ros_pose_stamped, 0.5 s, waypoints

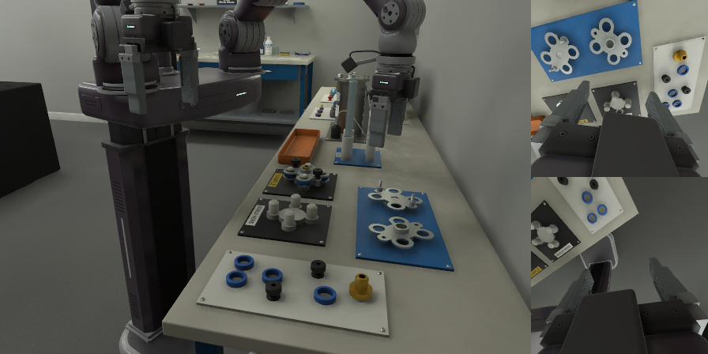R 293 -293 334, 0 0 -100, 0 -100 0, 94. L 536 55 242, 0 0 -100, 0 -100 0, 94. Base. Camera 773 -695 447, -54 76 -37, 81 58 1
right_pose: {position: {x: 0.2927, y: -0.2926, z: 0.3343}, orientation: {x: -1.000, y: 0.000, z: 0.001, w: 0.000}}
right_gripper: {position: 0.0940}
left_pose: {position: {x: 0.5356, y: 0.0548, z: 0.2416}, orientation: {x: -1.000, y: 0.000, z: 0.001, w: 0.001}}
left_gripper: {position: 0.0940}
base: {forward: 0.0000, left: 0.0000, turn_left: 0.000}

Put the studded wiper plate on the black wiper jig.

right_pose: {position: {x: 0.2959, y: -0.2908, z: 0.2421}, orientation: {x: -1.000, y: -0.004, z: 0.001, w: 0.001}}
left_pose: {position: {x: 0.5352, y: 0.0590, z: 0.1505}, orientation: {x: -1.000, y: 0.004, z: 0.001, w: 0.001}}
base: {forward: 0.0001, left: 0.0002, turn_left: 0.000}
